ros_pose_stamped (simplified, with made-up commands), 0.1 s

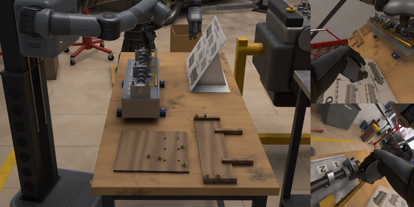R 423 264 191, 3 10 -99, -71 70 5, 4, tips 17 36 123, 24 56 124, 6 57 125, -14 43 57. L 620 340 235, 1 0 -100, -27 96 0, 20, tips 17 -29 123, 25 -65 125, 6 -65 124, -13 -40 67. Base. Camera 927 -1641 865, -21 87 -45, 97 24 0
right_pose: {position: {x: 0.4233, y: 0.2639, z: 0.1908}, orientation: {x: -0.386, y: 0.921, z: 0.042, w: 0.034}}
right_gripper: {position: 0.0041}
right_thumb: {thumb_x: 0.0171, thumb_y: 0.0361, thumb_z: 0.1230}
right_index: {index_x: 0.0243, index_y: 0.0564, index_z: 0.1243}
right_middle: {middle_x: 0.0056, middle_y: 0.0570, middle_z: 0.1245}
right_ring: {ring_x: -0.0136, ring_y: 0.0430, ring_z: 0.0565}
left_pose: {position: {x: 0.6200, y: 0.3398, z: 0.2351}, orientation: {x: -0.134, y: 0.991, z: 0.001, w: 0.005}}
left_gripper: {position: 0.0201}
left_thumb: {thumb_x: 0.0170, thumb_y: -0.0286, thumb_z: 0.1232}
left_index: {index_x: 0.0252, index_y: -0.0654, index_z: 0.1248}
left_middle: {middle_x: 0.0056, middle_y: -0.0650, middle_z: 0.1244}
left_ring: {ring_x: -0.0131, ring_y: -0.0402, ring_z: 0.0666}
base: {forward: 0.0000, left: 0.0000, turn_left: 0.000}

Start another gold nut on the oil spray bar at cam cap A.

right_pose: {position: {x: 0.4239, y: 0.2639, z: 0.1886}, orientation: {x: -0.233, y: 0.971, z: 0.037, w: 0.036}}
right_gripper: {position: 0.0005}
right_thumb: {thumb_x: 0.0171, thumb_y: 0.0451, thumb_z: 0.1200}
right_index: {index_x: 0.0243, index_y: 0.0514, index_z: 0.1225}
right_middle: {middle_x: 0.0056, middle_y: 0.0520, middle_z: 0.1215}
right_ring: {ring_x: -0.0135, ring_y: 0.0431, ring_z: 0.0566}
left_pose: {position: {x: 0.6205, y: 0.3399, z: 0.2344}, orientation: {x: -0.134, y: 0.991, z: 0.001, w: 0.004}}
left_gripper: {position: 0.0204}
left_thumb: {thumb_x: 0.0171, thumb_y: -0.0288, thumb_z: 0.1233}
left_index: {index_x: 0.0251, index_y: -0.0647, index_z: 0.1242}
left_middle: {middle_x: 0.0056, middle_y: -0.0644, middle_z: 0.1240}
left_ring: {ring_x: -0.0133, ring_y: -0.0401, ring_z: 0.0660}
